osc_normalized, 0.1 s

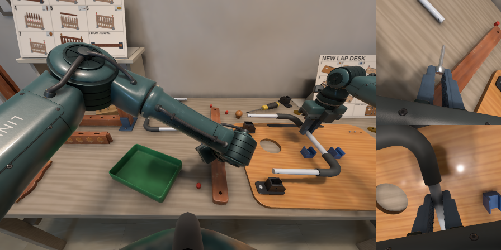R 524 -448 84, 1 0 -100, -3 -100 0, 15. L 462 -66 80, 70 18 -69, 47 -85 25, 12. Base. Head 0 40. Camera 114 0 458, 77 0 -64, 0 -100 0

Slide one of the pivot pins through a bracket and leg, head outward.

[-0.049, -0.007, -0.017, -0.003, -0.002, 0.014, 1.00, 0.000, 0.000, 0.000, 0.000, 0.000, 0.000, 0.99, 0.000, 0.000, 0.000, 0.000, 0.000]
